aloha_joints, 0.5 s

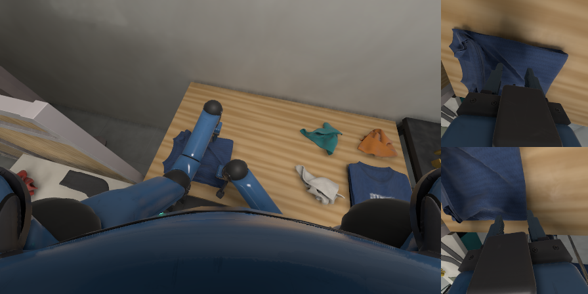R joints -38 -14 120 2 -90 53, 329 -11 889, 19 19 -96, -23 -94 -24, 51. L joints -22 23 79 -7 -102 6, 542 56 896, 3 12 -99, -24 -96 -12, 50. Torso joints 747. Base. Head 0 63. Camera 93 0 1653, 46 0 -89, 0 -100 0
[-0.387, 0.393, 1.378, -0.122, -1.786, 0.113, 0.53, -0.665, -0.249, 2.103, 0.035, -1.579, 0.922, 0.54, 0.747, 0.000, 0.000, 0.000, 0.001, 1.098]

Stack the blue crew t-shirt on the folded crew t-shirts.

[-0.571, 0.538, 1.083, -0.179, -1.678, 0.300, 0.53, -0.705, -0.262, 2.078, 0.027, -1.575, 0.962, 0.54, 0.747, 0.000, 0.000, 0.000, 0.002, 1.098]
